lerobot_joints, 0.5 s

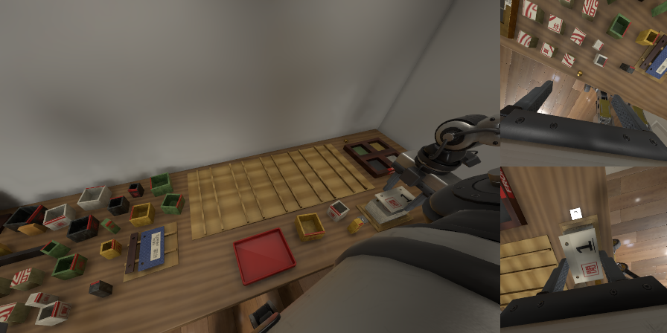R joints 44 127 -86 118 -80 47 -89, 145 -537 84, 0 0 -100, -98 22 0, 57. L joints 89 85 -89 134 90 -90 49, 300 312 154, 0 0 -100, 0 -100 0, 110. Torso joints 411. Base. Head -31 45. Camera 110 -42 487, 60 -36 -71, -52 -86 0
{"right_j1.pos": 43.5, "right_j2.pos": 127.1, "right_j3.pos": -86.3, "right_j4.pos": 118.2, "right_j5.pos": -79.7, "right_j6.pos": 47.2, "right_j7.pos": -89.2, "right_grip.pos": 52, "left_j1.pos": 89.0, "left_j2.pos": 84.9, "left_j3.pos": -89.5, "left_j4.pos": 134.1, "left_j5.pos": 89.6, "left_j6.pos": -89.7, "left_j7.pos": 49.2, "left_grip.pos": 100, "t1.pos": 411.1, "forward.pos": 0.0, "left.pos": 0.0, "turn_left.pos": 0.0, "pan.pos": -31.1, "tilt.pos": 45.1}

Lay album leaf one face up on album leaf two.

{"right_j1.pos": 43.4, "right_j2.pos": 126.6, "right_j3.pos": -86.5, "right_j4.pos": 117.6, "right_j5.pos": -79.5, "right_j6.pos": 47.3, "right_j7.pos": -89.5, "right_grip.pos": 49, "left_j1.pos": 89.0, "left_j2.pos": 84.9, "left_j3.pos": -89.5, "left_j4.pos": 134.1, "left_j5.pos": 89.6, "left_j6.pos": -89.7, "left_j7.pos": 49.2, "left_grip.pos": 100, "t1.pos": 411.1, "forward.pos": 0.0, "left.pos": 0.0, "turn_left.pos": 0.0, "pan.pos": -31.0, "tilt.pos": 45.1}
